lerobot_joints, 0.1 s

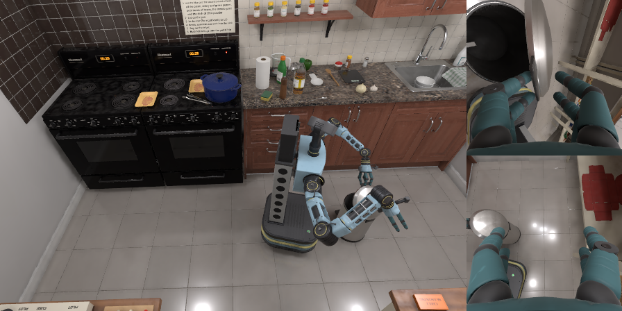R joints 104 81 -62 113 -82 93 -70, 458 -338 898, 57 16 -81, 26 -97 -1, 112, tips 18 -66 131, 19 66 131, -19 66 131, -19 -66 131. L joints 63 67 -82 105 -69 45 -51, 469 163 555, 15 -67 -72, 26 -68 69, 31, tips 19 23 131, 19 -24 131, -19 -23 131, -19 23 131. Torso joints 367. Base. Camera -90 -1205 2035, -21 68 -70, 97 25 -4
{"right_j1.pos": 104.1, "right_j2.pos": 80.9, "right_j3.pos": -61.7, "right_j4.pos": 112.6, "right_j5.pos": -82.4, "right_j6.pos": 93.4, "right_j7.pos": -70.4, "right_grip.pos": 100, "right_thumb_x.pos": 18.4, "right_thumb_y.pos": -66.1, "right_thumb_z.pos": 131.3, "right_index_x.pos": 18.6, "right_index_y.pos": 65.9, "right_index_z.pos": 130.9, "right_middle_x.pos": -18.6, "right_middle_y.pos": 65.9, "right_middle_z.pos": 131.0, "right_ring_x.pos": -18.6, "right_ring_y.pos": -65.9, "right_ring_z.pos": 131.0, "left_j1.pos": 62.5, "left_j2.pos": 66.7, "left_j3.pos": -82.2, "left_j4.pos": 105.0, "left_j5.pos": -68.6, "left_j6.pos": 45.2, "left_j7.pos": -50.9, "left_grip.pos": 28, "left_thumb_x.pos": 18.9, "left_thumb_y.pos": 23.3, "left_thumb_z.pos": 131.4, "left_index_x.pos": 18.6, "left_index_y.pos": -23.7, "left_index_z.pos": 131.3, "left_middle_x.pos": -18.6, "left_middle_y.pos": -23.1, "left_middle_z.pos": 131.0, "left_ring_x.pos": -18.6, "left_ring_y.pos": 23.1, "left_ring_z.pos": 131.4, "t1.pos": 366.7, "forward.pos": 0.0, "left.pos": 0.0, "turn_left.pos": 0.0}

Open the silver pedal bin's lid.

{"right_j1.pos": 104.1, "right_j2.pos": 81.0, "right_j3.pos": -61.7, "right_j4.pos": 112.6, "right_j5.pos": -82.4, "right_j6.pos": 93.4, "right_j7.pos": -70.5, "right_grip.pos": 100, "right_thumb_x.pos": 18.4, "right_thumb_y.pos": -66.1, "right_thumb_z.pos": 131.3, "right_index_x.pos": 18.6, "right_index_y.pos": 66.0, "right_index_z.pos": 130.9, "right_middle_x.pos": -18.6, "right_middle_y.pos": 65.9, "right_middle_z.pos": 131.0, "right_ring_x.pos": -18.6, "right_ring_y.pos": -65.9, "right_ring_z.pos": 131.1, "left_j1.pos": 72.6, "left_j2.pos": 54.0, "left_j3.pos": -83.0, "left_j4.pos": 100.8, "left_j5.pos": -77.5, "left_j6.pos": 54.6, "left_j7.pos": -32.4, "left_grip.pos": 24, "left_thumb_x.pos": 18.9, "left_thumb_y.pos": 23.3, "left_thumb_z.pos": 131.4, "left_index_x.pos": 18.6, "left_index_y.pos": -20.3, "left_index_z.pos": 130.5, "left_middle_x.pos": -18.6, "left_middle_y.pos": -23.3, "left_middle_z.pos": 130.9, "left_ring_x.pos": -18.6, "left_ring_y.pos": 23.1, "left_ring_z.pos": 131.4, "t1.pos": 366.7, "forward.pos": 0.0, "left.pos": 0.0, "turn_left.pos": 0.0}
